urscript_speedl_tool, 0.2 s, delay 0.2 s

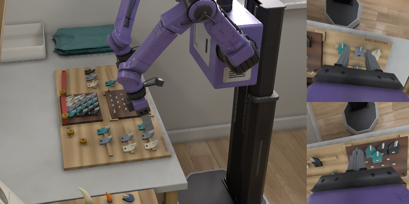R -70 977 1800, 28 96 7, 21 1 -98, 2. L -20 979 1513, 28 96 7, 20 1 -98, 46. Base. Camera 1044, 0 51 86, 100 0 0

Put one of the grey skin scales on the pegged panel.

speedl(in_tool([0.000, 0.000, 0.000, 0.00, 0.00, 0.00]), a=5) # right
rq_move(254) # right
speedl(in_tool([0.000, 0.000, 0.000, 0.00, 0.00, 0.00]), a=5) # left
rq_move(129) # left
set_base([0.000, 0.000, 0.00])
